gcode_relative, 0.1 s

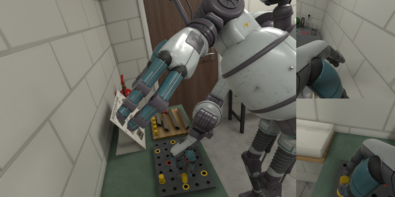R 611 288 955, 8 41 -91, 98 -17 0, 8, tips 21 38 153, 24 76 155, 9 56 78. L 708 502 1461, 81 -4 -59, -9 -99 -5, 119, tips 21 14 152, 30 -130 154, 6 -130 154. Base. Camera 676 799 1596, 3 -90 -44, -98 7 -19

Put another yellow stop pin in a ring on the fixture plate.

T1 G91 G1 X0.0 Y0.1 Z-2.9 A0.0 B0.0 C0.0 S0.0
